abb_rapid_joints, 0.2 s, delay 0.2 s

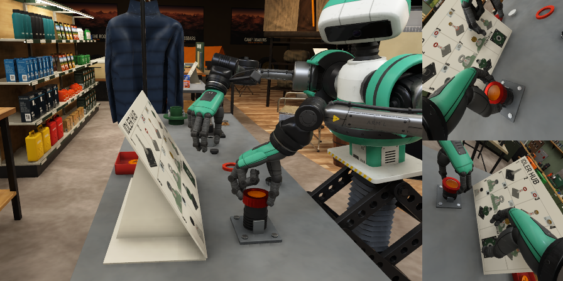R joints 100 22 -82 94 -101 63 -158, 518 85 996, -1 0 -100, 61 79 0, 62, tips 15 8 125, 23 86 126, 6 85 125, -10 40 66, -21 39 60. L joints -8 88 17 123 93 -55 -10, 444 287 933, 0 1 -100, -76 64 0, 49, tips 14 -15 124, 24 -79 125, 6 -78 125, -10 -41 57, -22 -41 51. Torso joints 220. Base. Camera 643 950 1249, -14 -95 -27, -99 14 2
T_ROB_R: MoveAbsJ [99.7,22.4,-82.2,93.6,-101.2,63.3,-158.5], vmax, fine, tool0;
T_ROB_R: g_MoveTo 62.1;
T_ROB_R: Set_thumb [15.3,8.3,124.5];
T_ROB_R: Set_index [23.4,85.7,125.7];
T_ROB_R: Set_middle [6.4,85.0,125.4];
T_ROB_R: Set_ring [-9.8,39.8,66.1];
T_ROB_R: Set_little [-21.4,38.9,59.8];
T_ROB_L: MoveAbsJ [-8.0,87.6,16.7,122.9,93.4,-54.7,-9.8], vmax, fine, tool0;
T_ROB_L: g_MoveTo 49.4;
T_ROB_L: Set_thumb [14.3,-14.5,124.5];
T_ROB_L: Set_index [23.8,-79.3,125.4];
T_ROB_L: Set_middle [6.4,-78.4,124.8];
T_ROB_L: Set_ring [-9.6,-41.2,57.4];
T_ROB_L: Set_little [-21.6,-41.1,51.5];
Set_torso [219.5];
Set_base [0.0,0.0,0.0];

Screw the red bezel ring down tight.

T_ROB_R: MoveAbsJ [100.0,22.3,-82.1,93.7,-101.1,63.5,-158.4], vmax, fine, tool0;
T_ROB_R: Set_thumb [15.4,8.4,124.5];
T_ROB_R: Set_index [23.4,86.4,125.6];
T_ROB_R: Set_middle [6.5,85.2,125.4];
T_ROB_R: Set_ring [-9.8,39.7,66.1];
T_ROB_R: Set_little [-21.2,38.9,59.8];
T_ROB_L: MoveAbsJ [-28.0,108.1,28.0,105.7,136.9,-59.5,-71.6], vmax, fine, tool0;
T_ROB_L: g_MoveTo 34.5;
T_ROB_L: Set_thumb [16.7,-44.9,116.9];
T_ROB_L: Set_index [22.3,-62.6,122.9];
T_ROB_L: Set_middle [6.3,-64.2,121.4];
T_ROB_L: Set_ring [-10.6,-42.0,56.7];
T_ROB_L: Set_little [-21.4,-41.5,51.0];
Set_torso [217.9];
Set_base [-0.1,0.0,0.0];
